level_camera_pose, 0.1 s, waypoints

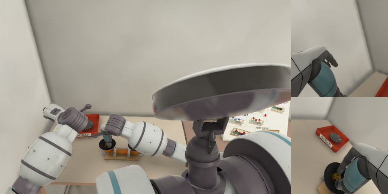R -175 884 822, 0 100 -1, -38 1 92, 6, tips 17 39 153, 25 76 155, 9 55 79. L -412 699 788, -28 86 42, 84 43 -32, 72, tips 21 5 153, 21 -121 154, 9 -55 93. Base. Camera 980, 2 57 82, 100 -4 0
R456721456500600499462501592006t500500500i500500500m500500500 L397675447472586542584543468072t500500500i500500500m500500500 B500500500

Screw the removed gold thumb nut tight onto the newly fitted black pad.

R456721455501600500481501598000t510515496i501488496m500499500 L397675447473587542585542468073t500501500
